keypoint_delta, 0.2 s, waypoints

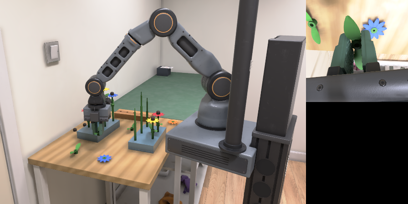R -216 438 958, 0 100 0, 100 0 -6, 15. Base. Camera 544, 0 31 95, 100 -1 0

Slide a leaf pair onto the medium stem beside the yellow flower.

R539462515506500496497499504 B500500500
